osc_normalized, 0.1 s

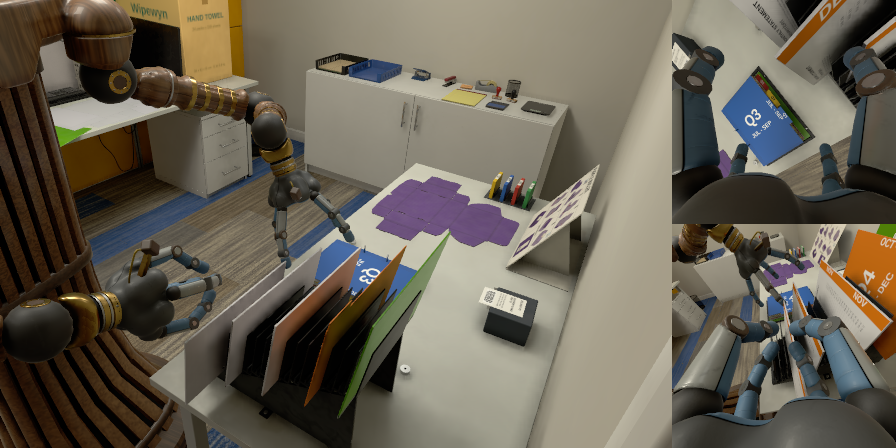R 555 -98 340, 26 92 -30, 44 -39 -81, 28, tips 0 -24 178, 24 0 179, 0 24 179, -24 0 179. L 631 242 248, 46 -9 -88, -19 -98 0, 195, tips 0 110 179, 110 0 179, 0 -110 179, -110 0 179. Base. Camera 988 -654 896, -27 81 -53, 93 35 6

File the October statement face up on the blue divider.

[-0.010, -0.122, -0.036, -0.058, -0.058, 0.077, 0.72, 0.000, 0.000, 0.000, 0.000, 0.000, 0.000, 0.000, 0.000, 0.000, 0.000, 0.000, 0.000, 0.000, 0.000, 0.000, 0.000, 0.000, 0.000, -1.00, 0.000, 0.000, 0.000, 0.000, 0.000, 0.000, 0.000, 0.000, 0.000, 0.000, 0.000, 0.000, 0.000, 0.000, 0.000]
